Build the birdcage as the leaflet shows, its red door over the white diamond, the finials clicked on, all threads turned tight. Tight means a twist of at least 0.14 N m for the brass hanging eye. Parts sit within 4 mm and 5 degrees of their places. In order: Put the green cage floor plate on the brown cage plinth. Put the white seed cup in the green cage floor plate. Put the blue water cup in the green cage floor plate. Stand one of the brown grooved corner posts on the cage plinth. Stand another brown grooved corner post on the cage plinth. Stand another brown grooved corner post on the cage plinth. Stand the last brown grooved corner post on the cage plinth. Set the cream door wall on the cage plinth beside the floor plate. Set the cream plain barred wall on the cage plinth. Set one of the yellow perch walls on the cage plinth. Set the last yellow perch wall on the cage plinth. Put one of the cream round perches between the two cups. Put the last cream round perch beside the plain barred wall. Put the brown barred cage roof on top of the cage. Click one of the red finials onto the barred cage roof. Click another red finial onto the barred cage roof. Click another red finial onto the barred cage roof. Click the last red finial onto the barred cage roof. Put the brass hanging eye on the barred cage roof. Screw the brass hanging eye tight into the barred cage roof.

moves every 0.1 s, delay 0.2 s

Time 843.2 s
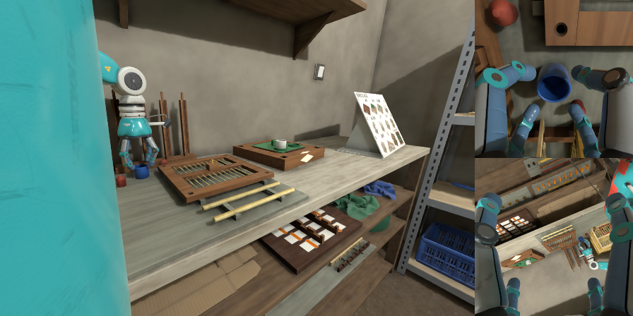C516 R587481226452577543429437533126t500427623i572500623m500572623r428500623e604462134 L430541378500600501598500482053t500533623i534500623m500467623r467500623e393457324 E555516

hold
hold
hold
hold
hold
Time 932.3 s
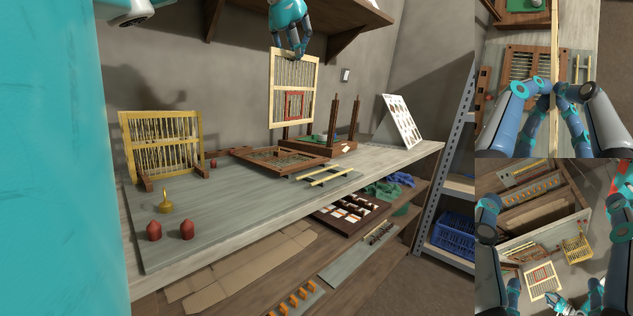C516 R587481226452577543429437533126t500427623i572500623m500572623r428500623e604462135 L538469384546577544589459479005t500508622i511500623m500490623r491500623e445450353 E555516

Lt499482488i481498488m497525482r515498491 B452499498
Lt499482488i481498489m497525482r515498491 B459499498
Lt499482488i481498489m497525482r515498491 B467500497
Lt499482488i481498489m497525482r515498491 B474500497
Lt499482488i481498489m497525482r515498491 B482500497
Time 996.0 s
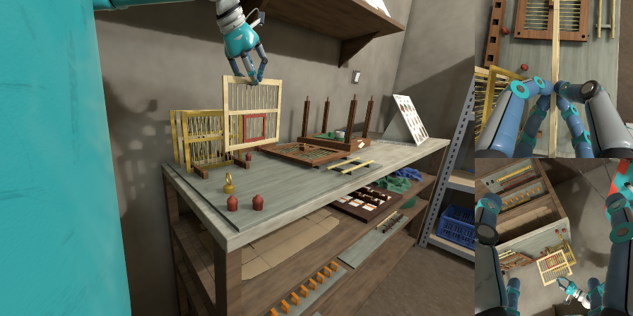C516 R588481226452577543429437533126t500427623i572500623m500572623r428500623e604462135 L507487383544580541590462478005t500509622i510500622m500490623r491500623e414450341 E555516

L465519507t499485491m496521487
L472514506500501499500t499485490i482500488m496521487
L482509504t499485490m496521487
L492503502t499485490m496521487
Lt499485490m496521487
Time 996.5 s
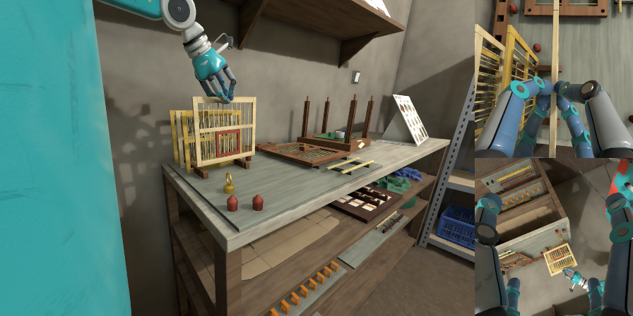C516 R587481226452577543429437533126t500427623i572500623m500572623r428500623e604462135 L491496387546579540589461476005t500509622i510500622m500490623r491500623e405442329 E555516

Lt499485491m496521487
Lt499485491m496521487
L499499499499500501500t499485490m496521487r523500484
L499500500498501501500t499485490m496521487
L500500500t499485490m496521487
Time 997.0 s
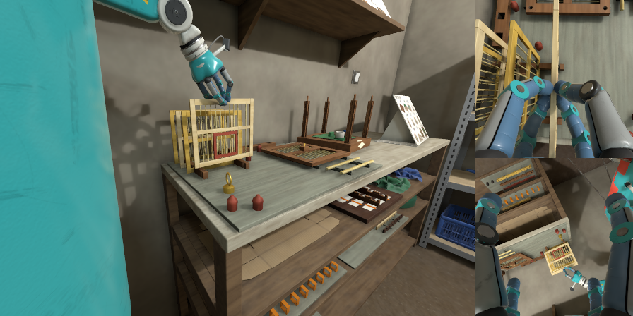C516 R587481226452577543429437533126t500427623i572500623m500572623r428500623e604462135 L490497387545580540589462476005t500509622i510500622m500490623r491500623e405442329 E555516

L500502500499501501500t499485490m496521487
L499504500t499485490m496521487
L499505500t499485490m496521487
L500507500t499485491m496521487
L500509499t499485491m496521487
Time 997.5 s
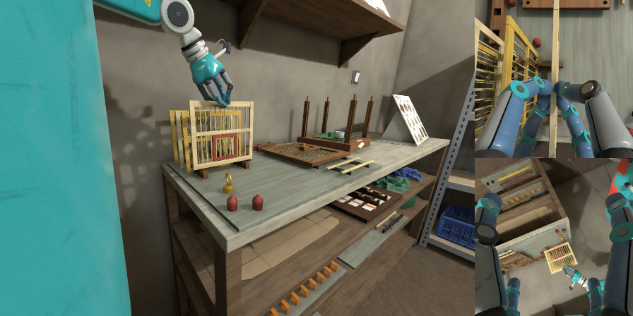C516 R588481226452577543429437533126t500427623i572500623m500572623r428500623e604462134 L490499387544581538589463475005t500509622i510500622m500490623r491500623e405443330 E555516

L499511499t499485491m496521487
L499512500t499485490m496521487
L499510500t499485490m496521487r522500485
Lt499485491m496521487
Lt499485490m496521487r523500484
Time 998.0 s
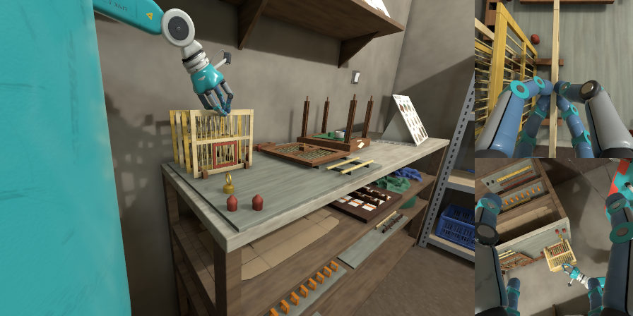C516 R588481226452577543429437533126t500427623i572500623m500572623r428500623e604462134 L490505387544581538589463475005t500509622i510500622m500490623r491500623e406443331 E555516

Lt499485490m496521487
Lt499485491m496521487
Lt499485491m496521487r522500485
Lt499488493i485500491m498517490r518500489
Lt500495497i494500497m499507497r507500496
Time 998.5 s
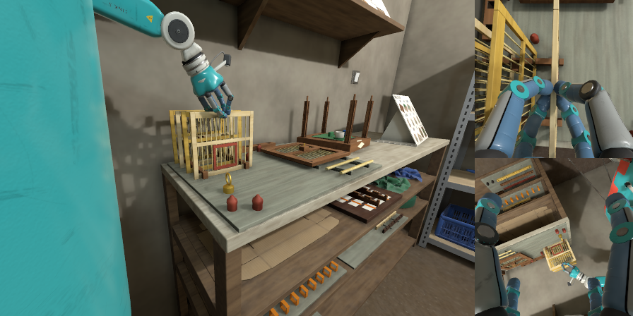C516 R588481226452577543429437533126t500427623i572500623m500572623r428500623e604462135 L490505387544581538589463475005t500509622i510500622m500490623r491500623e406443331 E555516

Lt500501500i501500500m500499500r499500500
Lt500502500i502500500m500498500r498500500
Lt500503500i503500500m500497500r497500500
Lt500503500i504500500m500496500r497500500
Lt500508500i508500500m500492499r492500499
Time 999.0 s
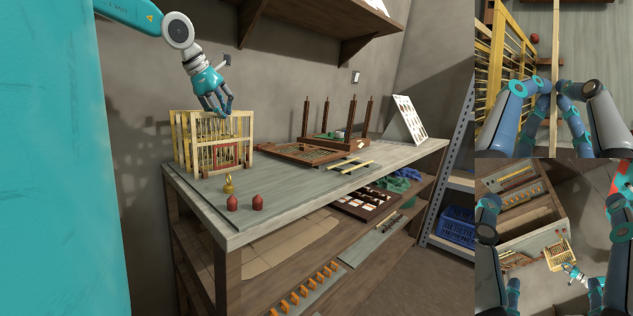C516 R587481226452577543429437533126t500427623i572500623m500572623r428500623e604462135 L490505387544581538589463475011t500512623i513500622m500487624r488500623e406443331 E555516

Li508500500m500492499
Li504500501m500495500r494500500
Lr497500501
L499497500r499500501
L499488500
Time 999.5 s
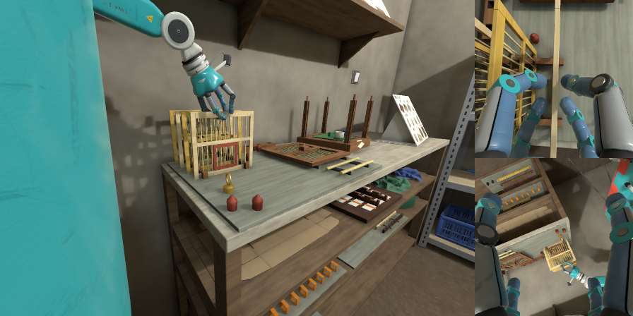C516 R588481226452577543429437533126t500427623i572500623m500572623r428500623e604462135 L490506387544581538589463475026t500520623i520500623m500480623r480500623e406443331 E555516

L500476500500500499500
L502468501502500495500e494499494
L504466503504500492500
L504470503505501491500
L504476502505501492500
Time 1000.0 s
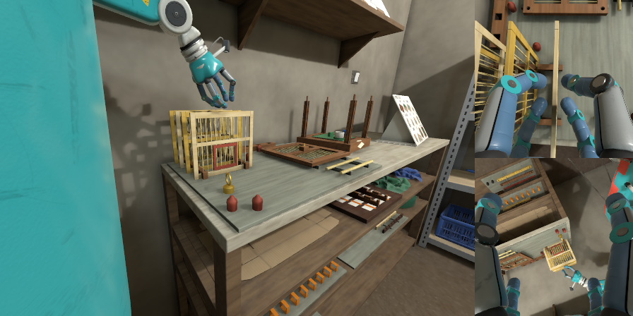C516 R588481226452577543429437533126t500427623i572500623m500572623r428500623e604462135 L491494388549577540587458474027t500520623i520500623m500480623r480500623e404443329 E555516

L503486500503501495500
hold
hold
hold
hold
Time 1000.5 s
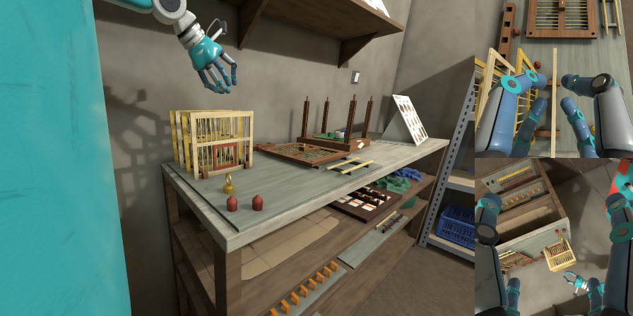C516 R587481226452577543429437533126t500427623i572500623m500572623r428500623e604462134 L493487388556571543583452471027t500520623i520500623m500480623r480500623e402442326 E555516

Le498508503
Le496513505
Le496513505
Le497511504
Le498511504
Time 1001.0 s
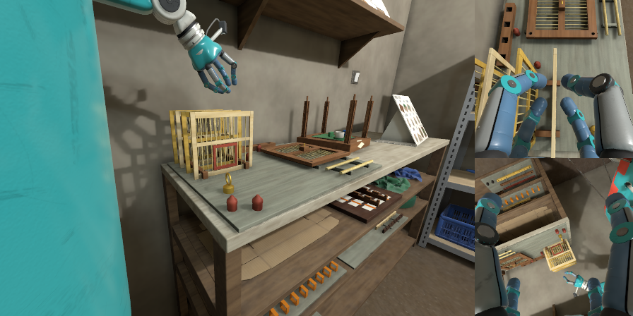C516 R588481226452577543429437533126t500427623i572500623m500572623r428500623e604462134 L493487388556571543583452471027t500520623i520500623m500480623r480500623e401446328 E555516

Le497511503
Le498510503
Le498510503
Le499509503
Le499510503
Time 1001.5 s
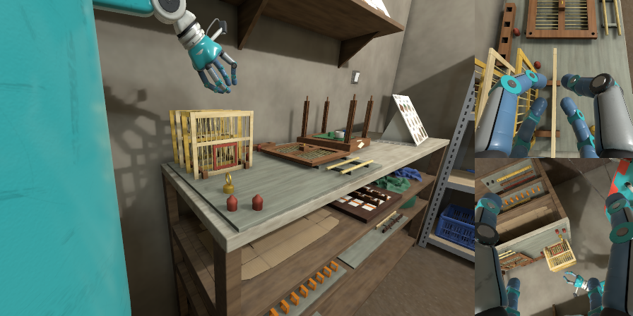C516 R587481226452577543429437533126t500427623i572500623m500572623r428500623e604462135 L493487388556571543583452471027t500520623i520500623m500480623r480500623e400452330 E555516

Le499510503
Le499510503
Le499511503
Le500511503
Le501509503
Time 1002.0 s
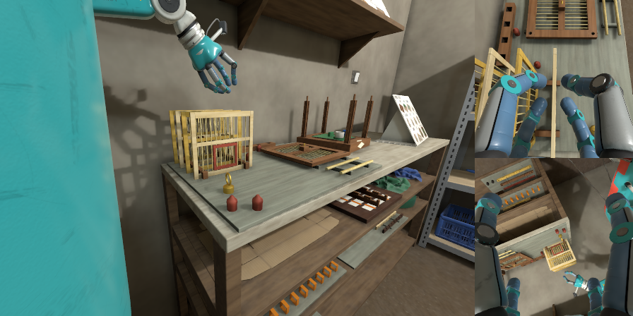C516 R588481226452577543429437533126t500427623i572500623m500572623r428500623e604462135 L493487388556571543583452471027t500520623i520500623m500480623r480500623e399457332 E555516

L500499499
hold
hold
L500499500500500499500
L499502500502500496500
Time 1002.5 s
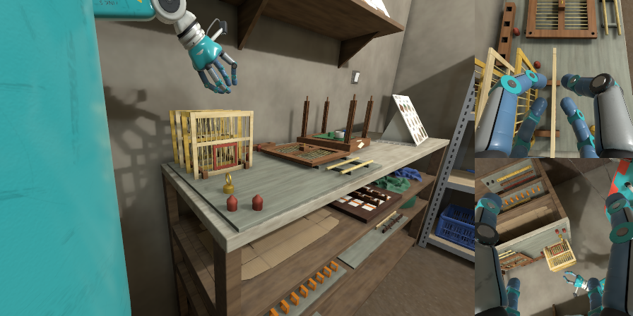C516 R588481226452577543429437533126t500427623i572500623m500572623r428500623e604462135 L493487388556571543583452471027t500520623i520500623m500480623r480500623e399460332 E555516

L498506500504501493500
L499514501505501491500
L500520503506501490500e492509492
L501520501505501492500e492510493
L501515499503501494500
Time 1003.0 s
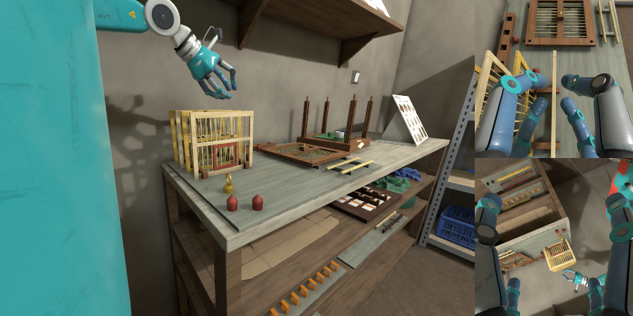C516 R588481226452577543429437533126t500427623i572500623m500572623r428500623e604462135 L493493389565560547576445466027t500520623i520500623m500480623r480500623e395463329 E555516

L500508499502500496500
hold
hold
hold
L500507499
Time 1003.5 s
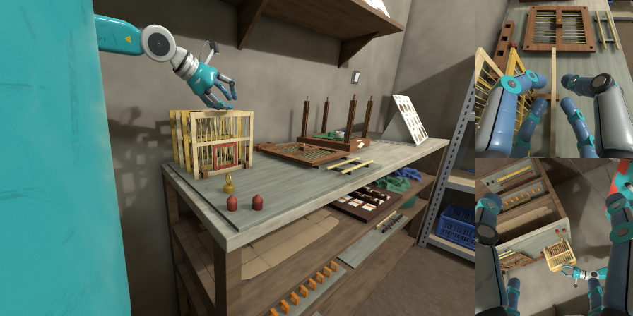C516 R587481226452577543429437533126t500427623i572500623m500572623r428500623e604462135 L493498389568555548572441464027t500520623i520500623m500480623r480500623e394465327 E555516

L500515499
L499518499500501500500
L499517500
L499510500
hold
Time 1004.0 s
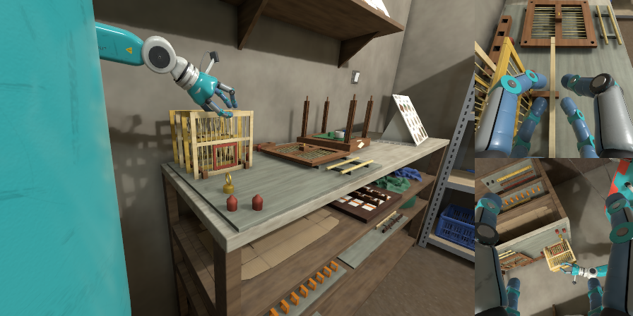C516 R587481226452577543429437533126t500427623i572500623m500572623r428500623e604462135 L493505389569555548572441463027t500520623i520500623m500480623r480500623e394464328 E555516

hold
hold
Lt500496501i495500500m500505500r505500500
hold
Lt500495500i494500500m500505500r506500500
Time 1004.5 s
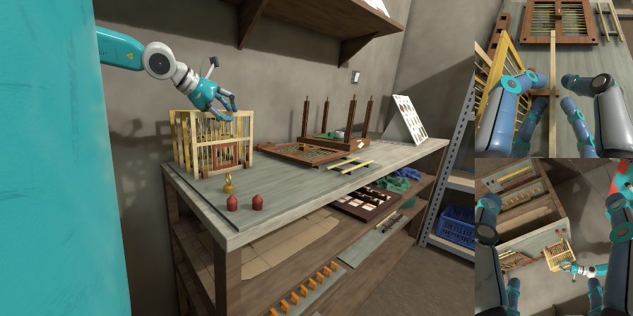C516 R588481226452577543429437533126t500427623i572500623m500572623r428500623e604462135 L493506389569555548572441463027t500520623i520500623m500480623r480500623e395464328 E555516

Lt500494500i494500500m500506500r506500500
Lt500494500i494500500m500506500r506500500
Lt500495500i494500500m500506500r506500500
Li499500499m500506499r506500499
Lt500489493i483500490m500516490r516500490
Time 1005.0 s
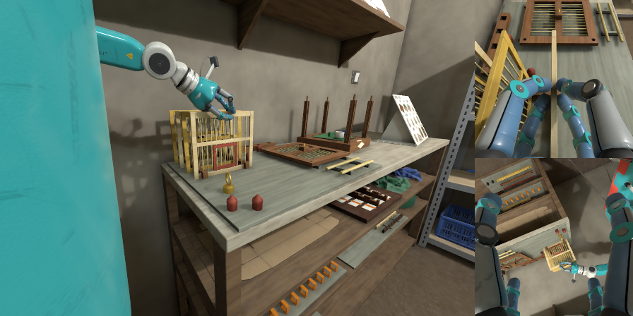C516 R588481226452577543429437533126t500427623i572500623m500572623r428500623e604462135 L493506389569555548572441463010t500512624i512500625m500488624r488500625e395464328 E555516

Lt500479485i470500476m500529477r529500477
Lt500472477i462500464m500537464r537500464
L499494499t500474479i464500466m500535467r535500466
L500485499t500475480r535500467
L500479499i464500467m500534468r534500468
L500478499
L506479500
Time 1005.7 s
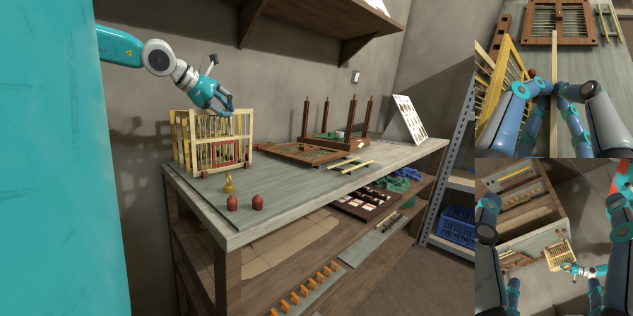C516 R587481226452577543429437533126t500427623i572500623m500572623r428500623e604462135 L493503389569555548572441464004t500509622i510500622m500491622r491500622e394464327 E555516

L517479502500499499500
L528476503501498500500
R500499500 L536472503501497500500
L541468502500497500500
L542466502500497500500
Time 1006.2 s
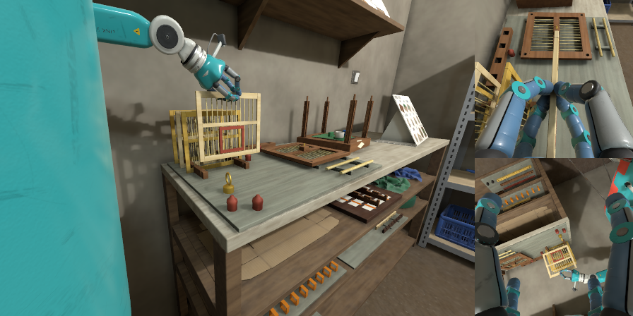C516 R587481226452577543429437533126t500427623i572500623m500572623r428500623e604462135 L502490390568554550573441465004t500508622i509500622m500491622r492500622e402458334 E555516

L541465503
L541465503500499500500
L541466502500499500500
L541465502e541475509
L540465502500498500500
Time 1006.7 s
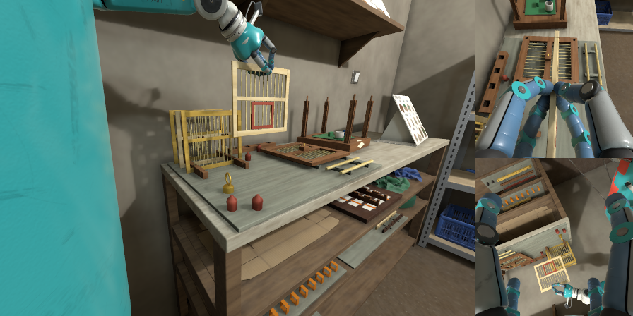C516 R587481226452577543429437533126t500427623i572500623m500572623r428500623e604462135 L523474391566555552574441467004t500508622i509500622m500491622r492500622e418449343 E555516

L539466501
L535471501
L527476501501499499500
L517484500
Lt500476482m501535468r534500469
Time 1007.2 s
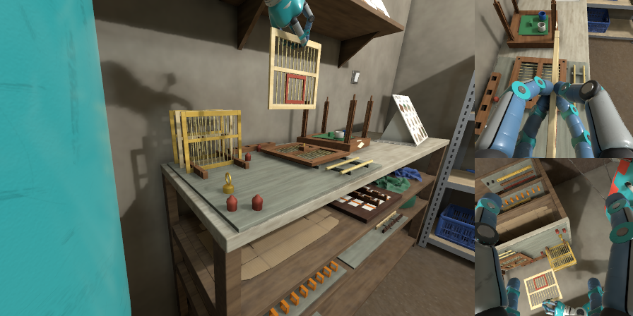C516 R587481226452577543429437533126t500427623i572500623m500572623r428500623e604462135 L547456392565555553575441469004t500508622i509500622m500491622r492500622e444436346 E555516

L500497500
hold
hold
L500499499 B502500501
L500499499 B508500501
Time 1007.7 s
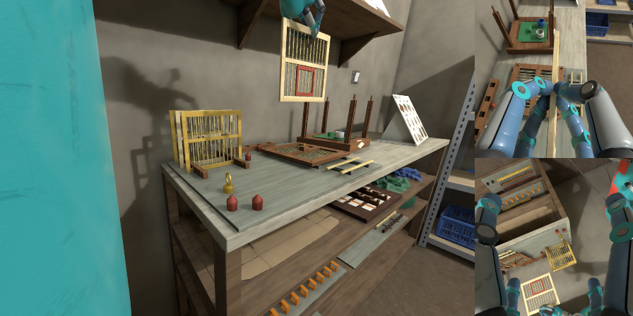C516 R587481226452577543429437533126t500427623i572500623m500572623r428500623e604462135 L550453393565554554575441470004t500508622i509500622m500491622r492500622e446435346 E555516

B515500501
B523500500
B532500500
B540500499
B546500499
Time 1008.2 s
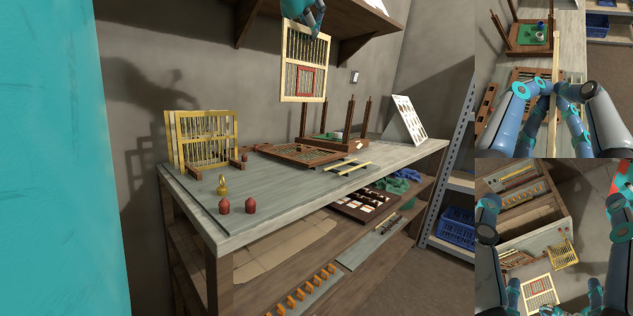C516 R587481226452577543429437533126t500427623i572500623m500572623r428500623e606462136 L550453392565554554575441469004t500508622i509500622m500491622r492500622e448435347 E555516

B552500498
B558500498
Li464500466m501535468 B563500498
Lm501535468 B566500498
Lm501535468 B569499497
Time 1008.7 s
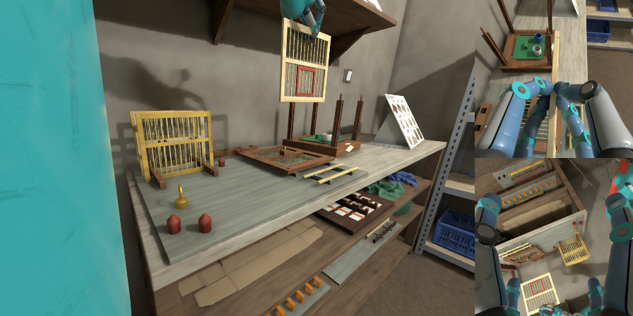C516 R587481226452577543429437533126t500427623i572500623m500572623r428500623e607462137 L550453392565554554575441469004t500508622i509500622m500491622r492500622e449435348 E555516

Lm501535468 B570499497
Lm501535468 B570499499
Lt501476482m501535468 B569499499
Lt501476482m501535467 B568499499
Lt501476482m501535467 B565499500
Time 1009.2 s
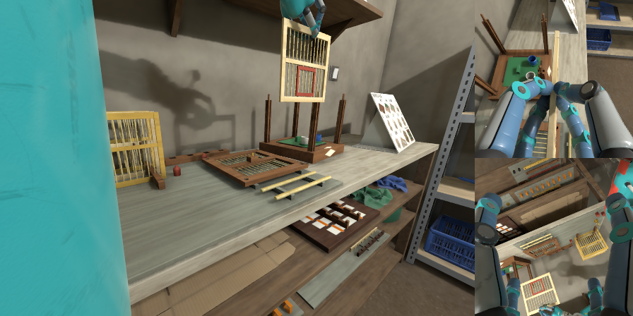C516 R587481226452577543429437533126t500427623i572500623m500572623r428500623e607462137 L550453392565554554575441469004t500508622i509500622m500491622r492500622e449435348 E555516

Lt501476482m502535467 B561499501
Lt501476482m502535467 B556499502
Lt501476482m502535467 B551499502
Lt501476482m502535467 B544499502
L499498499t501476482m502535467 B536499502
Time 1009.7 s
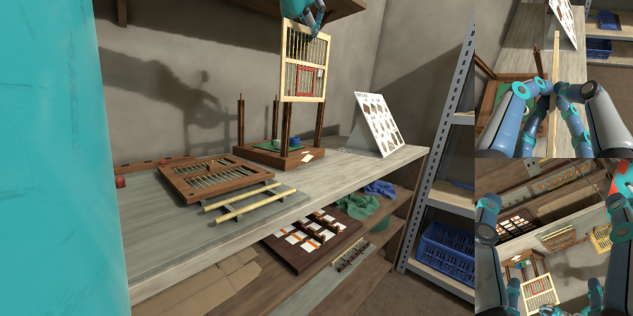C516 R587481226452577543429437533126t500427623i572500623m500572623r428500623e606462136 L550453392565554554575441469004t500508622i509500622m500491622r492500622e448435348 E555516

Lt501476482m502535467 B529499503
Lt501476482m502535467 B521499503
Lt501476482m502535467 B512499503
Lt501476482m502535467
Lt501477482m502535467
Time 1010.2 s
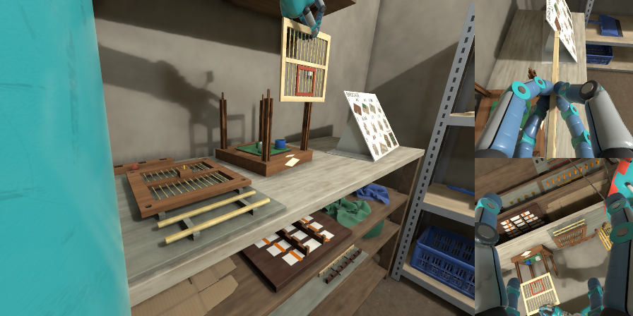C516 R587481226452577542430437533126t500427623i572500623m500572623r428500623e604462134 L550453392565554554575441470004t500508622i509500622m500491622r492500622e445435346 E555516

Lt501477482m502535467
Lt501477482m502535467
Lt501477482m502535467
Lt501477482m502535467
Lt501477482m502535467
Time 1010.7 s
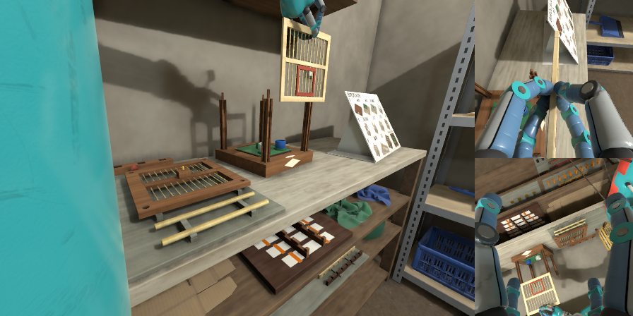C516 R588481226452577543430437533126t500427623i572500623m500572623r428500623e604462135 L550453392565554554575441469004t500508622i509500622m500491622r492500622e446435346 E555516

Lt501477482m502535467
Lt501477482m502535467
Lt501477482i464500465m502535467
L499497503t501477482m502535467
L498492514t501477482m502535467
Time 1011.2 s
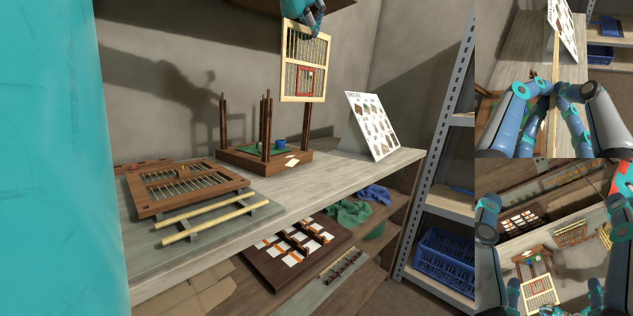C516 R587481226452577543429437533126t500427623i572500623m500572623r428500623e604462135 L550453392565554554575441469004t500508622i509500622m500491622r492500622e446435346 E555516

L498489522500499501500t501477482m502535467
L499490523501496501500t501477482m502535467
L499492518502495501500t501477483i464500466m502535467
L499495509t501477483m502535467
Lt501477483m502535467
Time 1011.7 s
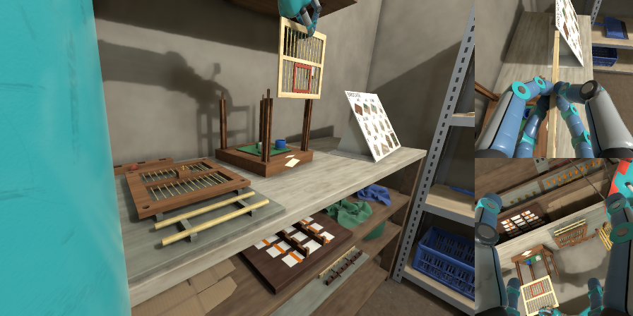C516 R587481226452577543429437533126t500427623i572500623m500572623r428500623e604462135 L550450402562554556576442472004t500508622i509500622m500491622r492500622e450435346 E555516

Lt501477482i464500465m502535467
Lt501477482m502535467
L499497500500499500500t501477483m502535467
L495497501501499499500t501477483m502535467
L492498503t501477483m502535467
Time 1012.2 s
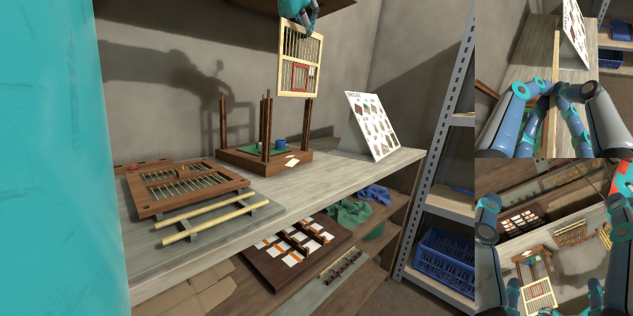C516 R587481226452577543429437533126t500427623i572500623m500572623r428500623e604462135 L550449403561554558577442473004t500508622i509500622m500491622r492500622e451435346 E555516

L491498505501500499500t501477483m502535467
L491498507501500499500t501477483m502535467
L492499507501500499500t501477483m502535467r533499470
L492499506t501477483m502535467
L495500503t501477483m502535467
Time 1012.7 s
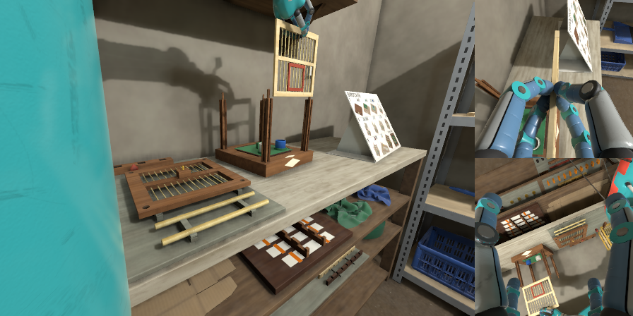C516 R588481226452577543429437533126t500427623i572500623m500572623r428500623e604462135 L546449406562552559576442472004t500508622i509500622m500491622r492500622e447436347 E555516

L498502500t501477483m502535467
L500503499t501477483m502535467
L499502500t501477483m502535467
L498500499t501477483m503535467
Lt501477483m503535467
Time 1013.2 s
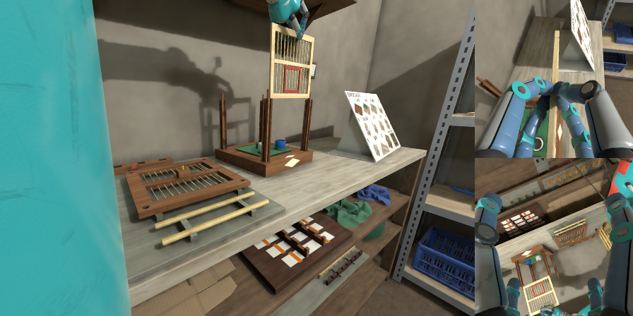C516 R587481226452577543429437533126t500427623i572500623m500572623r428500623e604462135 L545451407562552559576442472004t500508622i509500622m500491622r492500622e446437347 E555516

L498498498t501477483m503535466
Lt501477483m503535466
L500500500t501477483m503535467
L501502501499500501500t501477483m503535467
L502503501t501477483m503535466
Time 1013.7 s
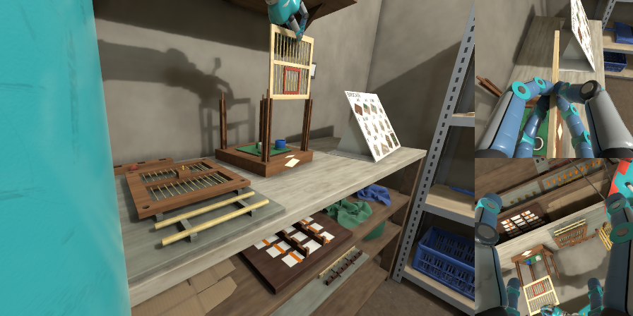C516 R587481226452577543429437533126t500427623i572500623m500572623r428500623e604462135 L544451407562552559576442472004t500508622i509500622m500491622r492500622e446437347 E555516

L502504501499500501500t501477483m503535466
L501505501t501477483m503535466
L500507500t501477483m503535466
L499509499t501477483m503535466
L499508500t501477483m503535466
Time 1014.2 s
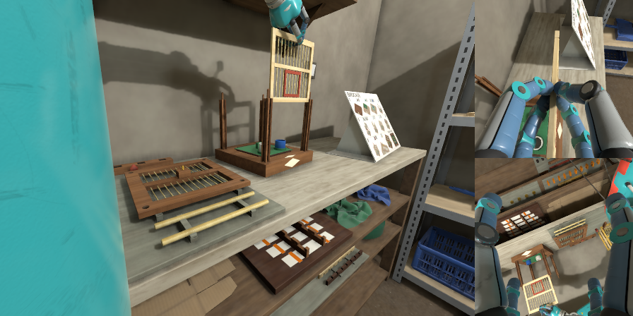C516 R587481226452577543429437533126t500427623i572500623m500572623r428500623e604462135 L545454408561553559577442473004t500508622i509500622m500491622r492500622e447438348 E555516

Lt501477483m503535466
L499500499t501477483m503535466
Lt501477483m503535466
Lt501477483m503535466
Lt501477483m503535466
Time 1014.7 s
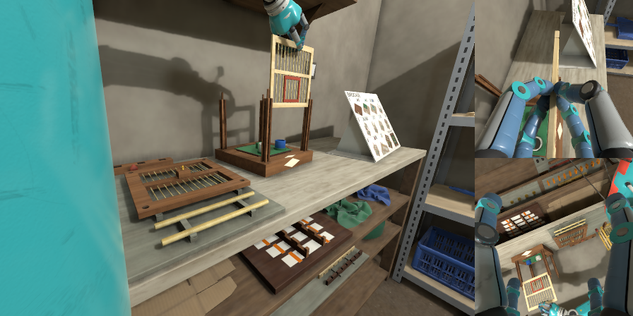C516 R587481226452577543429437533126t500427623i572500623m500572623r428500623e604462135 L545457408561554559577442473004t500508622i509500622m500491622r492500622e447439348 E555516

Lt501477483m503535466
Lt501477483m503535466
L498498500t501477483m503535466
Lt501477483m503535466
Lt501477483m503535466
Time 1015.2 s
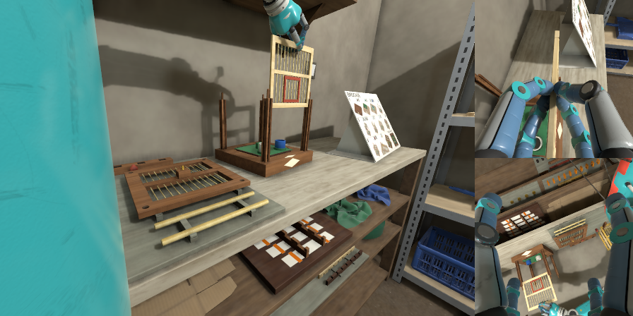C516 R587481226452577543429437533126t500427623i572500623m500572623r428500623e604462135 L545457408561554559577442473004t500508622i509500622m500491622r492500622e447439348 E555516

Lt501477483m503535466
Lt501477483m503535466
L499503499t501477483m503535466r533499471
L499509499t501477483m503535466r533499471
L499517500t501477483m503535466r533499471
